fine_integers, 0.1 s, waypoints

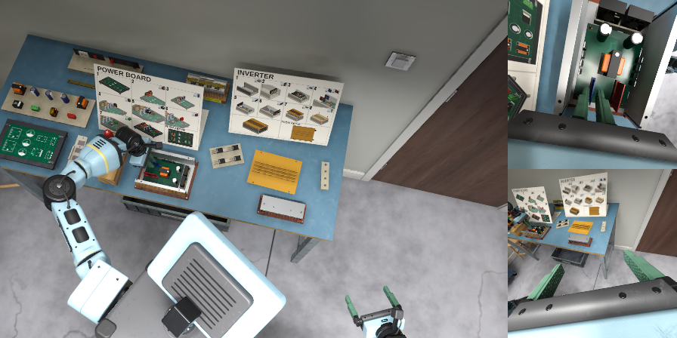R 428 -413 378, 59 58 -57, 71 -71 1, 110. L 502 480 52, 7 -25 -97, -94 -33 1, 13. Base. Camera 121 -108 1738, 32 13 -94, 52 -85 6
42794,-41312,37812,-23216,-9648,-12179,11000,50226,47982,5200,24195,-17114,3058,1305,0,0,0

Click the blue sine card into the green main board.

42805,-41310,37798,-23311,-9627,-12090,11000,50228,47983,5180,24244,-17197,2999,5,-7,-3,-4
